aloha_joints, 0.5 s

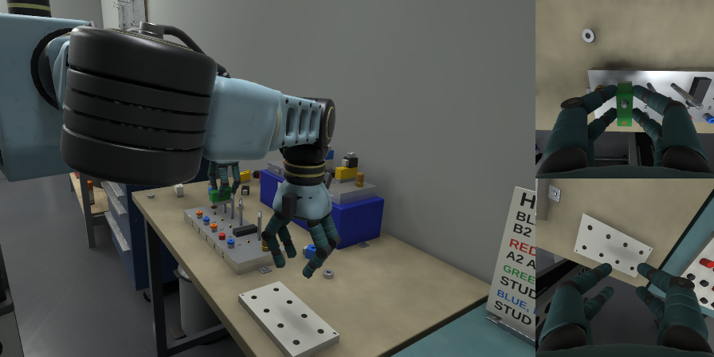R joints 93 109 -104 133 -99 82 -81, 297 -404 991, 0 0 -100, 27 -96 0, 32, tips 19 -24 131, 19 24 131, -19 24 131, -19 -24 131. L joints 89 20 -105 90 -92 75 -30, 465 40 949, 0 2 -100, -17 -98 -1, 16, tips 19 16 130, 19 -16 130, -19 -16 130, -19 16 130. Torso joints 779. Base. Camera -93 -752 1288, 64 71 -30, 74 -67 2
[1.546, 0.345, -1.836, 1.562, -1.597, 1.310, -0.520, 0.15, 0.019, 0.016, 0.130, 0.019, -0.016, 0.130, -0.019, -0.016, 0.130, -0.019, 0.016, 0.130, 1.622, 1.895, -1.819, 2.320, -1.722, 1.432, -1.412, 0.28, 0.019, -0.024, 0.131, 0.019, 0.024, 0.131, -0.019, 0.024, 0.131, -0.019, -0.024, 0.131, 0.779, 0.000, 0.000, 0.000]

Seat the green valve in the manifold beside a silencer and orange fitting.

[1.491, 0.329, -1.868, 1.526, -1.642, 1.256, -0.524, 0.01, 0.019, 0.003, 0.125, 0.019, 0.004, 0.121, -0.019, 0.004, 0.121, -0.019, -0.004, 0.121, 1.621, 1.895, -1.819, 2.320, -1.722, 1.432, -1.412, 0.28, 0.019, -0.024, 0.131, 0.019, 0.024, 0.131, -0.019, 0.023, 0.131, -0.019, -0.024, 0.131, 0.779, 0.000, 0.000, 0.000]
